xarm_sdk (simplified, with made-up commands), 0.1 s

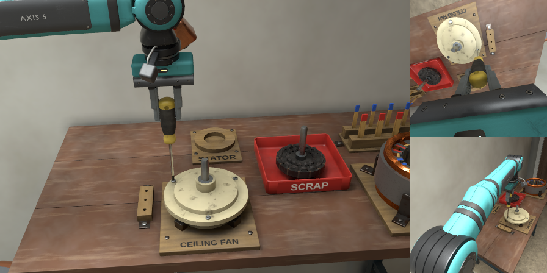R 543 280 234, -2 6 -100, -94 -34 0, 31. Camera 841 -394 639, -26 80 -53, 95 30 -3
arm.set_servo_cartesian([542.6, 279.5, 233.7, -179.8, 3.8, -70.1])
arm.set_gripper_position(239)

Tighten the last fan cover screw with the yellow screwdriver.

arm.set_servo_cartesian([542.2, 279.9, 233.3, -180.4, 4.2, -32.7])
arm.set_gripper_position(167)
